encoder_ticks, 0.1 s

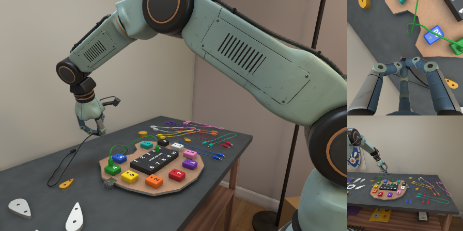R joints -5 41 67 -28 56 -91, 640 -35 877, 17 -36 -92, -31 87 -39, 2, tips 0 -6 143, 12 2 144, -9 2 144. Torso joints 189. Base. Camera 32 391 1143, 53 -80 -27, -83 -56 3
1990,2510,2812,1734,2689,1014,2,0,-6,143,12,2,144,-9,2,144,189,0,0,2048

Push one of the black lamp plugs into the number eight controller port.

2052,2449,2872,1892,2680,879,27,0,13,130,-24,-11,114,23,-11,117,189,0,0,2048
